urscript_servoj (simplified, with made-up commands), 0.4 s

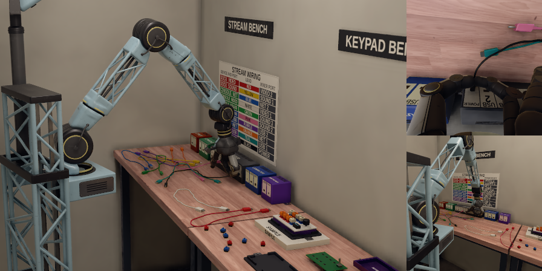R joints 17 33 10 109 -10 29 -78, 729 -111 43, 18 -3 -98, 23 97 2, 0, tips 0 -11 159, 30 124 157, 0 8 161, -30 123 159. Torso joints 468. Base. Camera -902 -2157 818, 57 79 -23, 81 -59 1
servoj([0.3006, 0.5740, 0.1697, 1.8953, -0.1807, 0.4994, -1.3548])
rq_move(255)
set_thumb([0.000, -0.011, 0.159])
set_index([0.030, 0.124, 0.157])
set_middle([0.000, 0.008, 0.161])
set_ring([-0.030, 0.123, 0.159])
set_torso([0.468])
set_base([0.000, 0.000, 0.0000])

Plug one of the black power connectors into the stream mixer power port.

servoj([0.2999, 0.5853, 0.1710, 1.8750, -0.1818, 0.5063, -1.3578])
rq_move(254)
set_thumb([0.000, -0.006, 0.155])
set_index([0.030, 0.111, 0.169])
set_middle([0.000, -0.001, 0.155])
set_ring([-0.030, 0.111, 0.168])
set_base([0.000, 0.000, 0.0001])
